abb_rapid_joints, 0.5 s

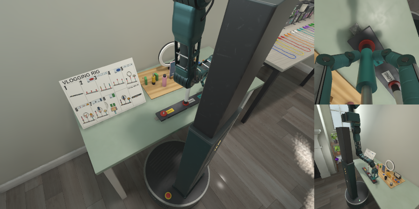R joints 89 0 84 10 -46 164, 98 -365 83, 0 0 -100, -21 98 0, 26, tips 0 -21 151, 18 10 151, -18 11 151. Torso joints 838. Base. Camera -230 463 846, 46 -47 -76, -72 -70 0
MoveAbsJ [89.4,0.5,84.4,10.1,-45.8,164.2], vmax, fine, tool0;
g_MoveTo 25.6;
Set_thumb [0.0,-21.3,151.0];
Set_index [18.1,10.5,150.7];
Set_middle [-18.3,10.5,150.7];
Set_torso [838.3];
Set_base [0.0,0.0,0.0];

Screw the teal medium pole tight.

MoveAbsJ [93.1,2.0,82.6,25.7,-52.5,137.5], vmax, fine, tool0;
g_MoveTo 38.2;
Set_thumb [0.0,-27.0,152.1];
Set_index [23.9,14.0,152.0];
Set_middle [-24.0,13.4,151.8];
